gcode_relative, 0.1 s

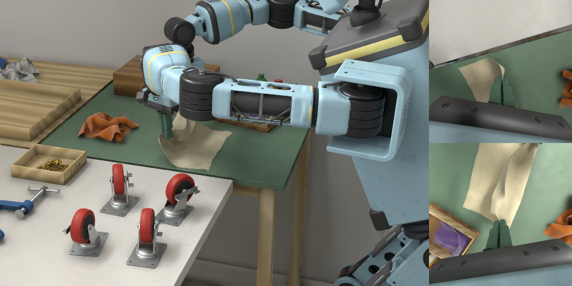R 596 -79 953, -9 0 -100, 75 66 -7, 2. L 581 87 933, -8 -1 -100, 91 -40 -7, 2. Base. Camera -161 1634 1748, 33 -84 -44, -93 -37 1

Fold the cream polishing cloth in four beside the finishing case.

T1 G91 G1 X-3.2 Y-0.4 Z-3.1 A-0.1 B1.0 C0.0 S0.3
T2 G91 G1 X-2.3 Y-0.3 Z-2.1 A-0.1 B1.0 C0.0 S0.0
